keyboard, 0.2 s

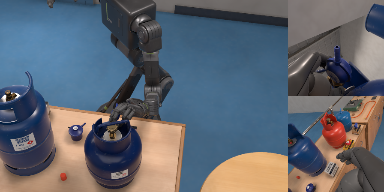R -342 1117 1507, 23 60 -76, -97 18 -14, 96, tips 15 -12 123, 21 106 124, 4 106 125, -13 107 122, -28 104 102. L -83 1327 979, -59 14 -79, 26 97 -2, 27, tips 14 -27 124, 25 -69 125, 6 -68 125, -10 -42 56, -22 -42 51. Camera 1621, 2 76 65, 100 -3 0

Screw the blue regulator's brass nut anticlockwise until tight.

L> l5 z3 thumb 0 3 0 index 0 -2 0 middle 0 -3 1
